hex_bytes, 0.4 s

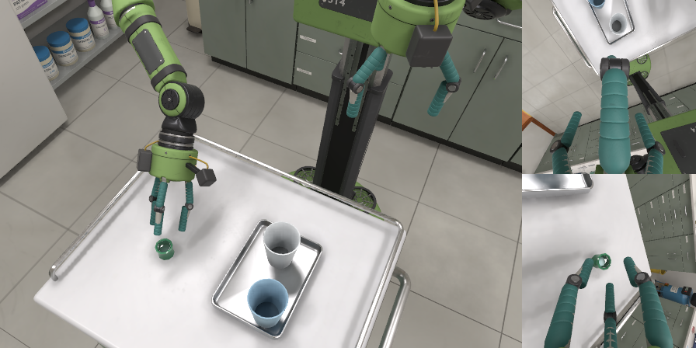R -169 684 398, -16 71 -69, -16 -71 -69, 52. L 166 367 401, 0 100 0, -88 0 47, 102. Camera 1667, 1 80 60, 100 -1 0

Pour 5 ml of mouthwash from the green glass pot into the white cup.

7F57EA9B38008008007D6800800800800800800000
